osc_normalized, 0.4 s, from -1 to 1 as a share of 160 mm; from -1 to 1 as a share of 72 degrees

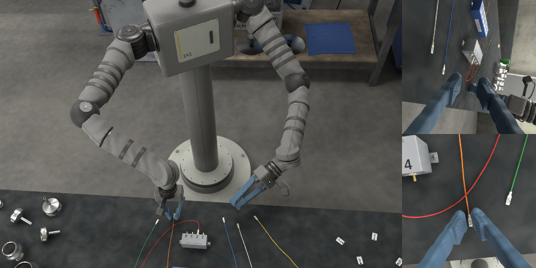R 597 -314 20, 13 -6 -99, -41 -91 0, 8. L 673 -89 83, 21 -90 -37, -6 -39 92, 24. Camera 1297 -350 1442, -57 15 -81, 35 93 -8

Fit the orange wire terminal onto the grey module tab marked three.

[0.001, 0.000, -0.010, 0.000, 0.000, 0.000, 0.83, 0.000, 0.000, 0.000, 0.000, 0.000, 0.000, 0.61]
